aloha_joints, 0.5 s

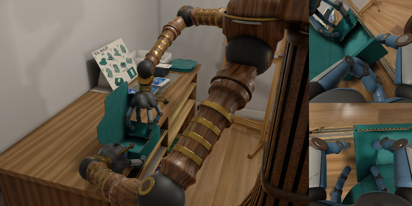R joints 38 88 -119 117 75 -58 38, 547 -92 64, 1 13 -99, 72 69 9, 91, tips 0 -55 178, 56 0 179, 1 55 178, -55 0 179. L joints 75 59 -118 98 127 -51 -5, 529 129 45, -4 -91 -40, -100 4 1, 154, tips 0 67 181, -28 0 107, 0 -107 176, 15 0 138. Torso joints 346. Base. Camera 42 1087 803, 32 -84 -43, -94 -35 0
[1.311, 1.029, -2.054, 1.715, 2.222, -0.897, -0.087, 0.79, 0.000, 0.067, 0.181, -0.028, 0.000, 0.107, 0.000, -0.107, 0.176, 0.015, 0.000, 0.138, 0.672, 1.533, -2.073, 2.036, 1.304, -1.018, 0.664, 0.46, 0.000, -0.055, 0.178, 0.056, 0.000, 0.179, 0.001, 0.055, 0.178, -0.055, 0.000, 0.179, 0.346, 0.000, 0.000, 0.000]

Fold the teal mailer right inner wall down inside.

[1.311, 1.031, -2.055, 1.719, 2.217, -0.892, -0.088, 0.71, 0.000, 0.055, 0.179, -0.026, 0.000, 0.114, 0.000, -0.089, 0.181, 0.023, 0.000, 0.125, 0.582, 1.520, -2.113, 1.983, 1.279, -1.105, 0.718, 0.47, 0.000, -0.055, 0.178, 0.055, 0.000, 0.179, 0.001, 0.056, 0.179, -0.055, 0.000, 0.179, 0.346, 0.000, 0.000, 0.000]
